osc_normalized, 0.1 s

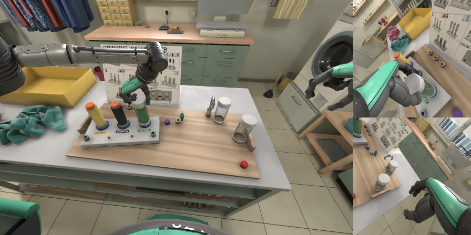R 458 -376 1131, 2 1 -100, 86 50 2, 44, tips 15 17 124, 24 76 125, 7 76 126, -10 40 66, -21 39 60. L 496 218 1033, 1 0 -100, -6 -100 0, 61, tips 15 -8 124, 24 -85 125, 6 -85 125, -10 -41 65, -21 -39 60. Base. Head 7 45. Camera 99 10 1391, 67 9 -74, 12 -99 -1

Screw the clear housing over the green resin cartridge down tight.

[0.000, 0.000, 0.000, 0.000, 0.000, 0.000, 0.07, 0.000, 0.000, 0.000, 0.000, 0.000, 0.000, 0.000, 0.000, 0.000, 0.000, 0.000, 0.000, 0.000, 0.000, 0.000, 0.000, 0.000, 0.000, 0.000, 0.000, 0.000, -0.10, 0.000, -0.007, 0.000, 0.000, 0.008, 0.000, 0.000, 0.007, 0.000, 0.000, 0.000, 0.000, 0.000, 0.000, 0.000, 0.000, 0.000, 0.000, 0.000, 0.000]
